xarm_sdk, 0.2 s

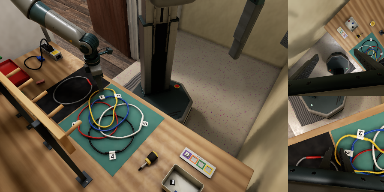R 265 -449 27, 0 0 -100, 99 12 0, 26. L 695 -54 480, 0 0 -100, 0 -100 0, 128. Camera 960 -403 724, -62 17 -76, 28 96 -1
right.set_servo_cartesian([265.3, -448.7, 27.4, 179.9, 0.2, 96.7])
right.set_gripper_position(172)
left.set_servo_cartesian([695.2, -54.2, 479.9, -179.9, 0.1, 0.1])
left.set_gripper_position(850)

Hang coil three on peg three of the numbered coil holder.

right.set_servo_cartesian([265.4, -448.9, 20.3, 179.8, 0.2, 96.7])
left.set_servo_cartesian([695.2, -54.1, 480.0, -180.0, 0.0, 0.1])
